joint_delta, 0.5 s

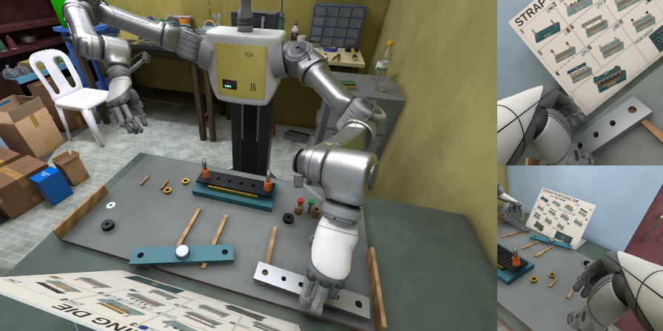R joints 107 86 -103 119 -92 34 -123, 552 -191 152, 0 34 -94, 98 16 6, 31, tips 15 27 134, 26 75 135, 7 74 136, -11 43 71. L joints 63 49 -45 69 58 -65 25, 843 367 51, 0 0 -100, -100 6 0, 50, tips 13 -18 134, 25 -84 135, 7 -83 135, -10 -43 71. Torso joints 619. Base. Camera 1085 298 517, -75 -20 -63, -27 96 2

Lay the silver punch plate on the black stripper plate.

R500499500499500500501501t500500500i500500500m500500500r500500500 L485494498499490515503500t500499500r500500500 B500500500
